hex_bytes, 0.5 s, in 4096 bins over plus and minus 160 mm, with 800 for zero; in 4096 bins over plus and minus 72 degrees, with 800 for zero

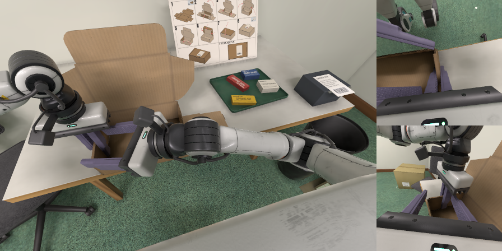R -213 329 196, -92 37 16, 17 0 99, 80. L -250 412 228, 0 100 0, -97 0 -24, 9. Base. Head -16 52. Camera 1238, 0 79 62, 100 0 0

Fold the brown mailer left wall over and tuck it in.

6F47BA9197F57F280577F8027F08C6800800800F22800800800800800
